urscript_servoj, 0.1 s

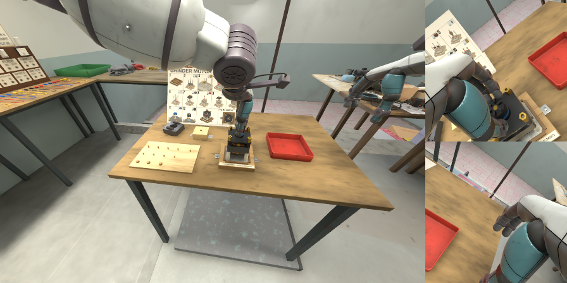R joints -12 105 64 108 83 -70 37, 726 -449 220, -1 0 -100, 100 -5 -1, 90, tips 22 3 153, 34 113 155, 9 113 154. L joints 166 24 -119 116 79 -57 86, 693 -58 155, -1 -1 -100, -98 18 1, 38, tips 22 -29 153, 34 -87 155, 9 -87 154. Torso joints 277. Base. Head 4 38. Camera 264 7 419, 79 6 -61, 7 -100 0
servoj([-0.2163, 1.8342, 1.1181, 1.8890, 1.4429, -1.2302, 0.6453]) # right
rq_move(63) # right
set_thumb([0.022, 0.003, 0.153]) # right
set_index([0.034, 0.113, 0.155]) # right
set_middle([0.009, 0.113, 0.154]) # right
servoj([2.8890, 0.4241, -2.0837, 2.0282, 1.3834, -0.9953, 1.4993]) # left
rq_move(174) # left
set_thumb([0.022, -0.029, 0.153]) # left
set_index([0.034, -0.087, 0.155]) # left
set_middle([0.009, -0.087, 0.154]) # left
set_torso([0.277])
set_base([0.000, 0.000, 0.0000])
set_head([0.0745, 0.6607])

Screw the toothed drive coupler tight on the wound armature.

rq_move(62) # right
set_index([0.034, 0.114, 0.155]) # right
servoj([2.8249, 0.3422, -1.9936, 1.9848, 1.3998, -1.3369, 1.8852]) # left
rq_move(173) # left
set_middle([0.009, -0.088, 0.154]) # left
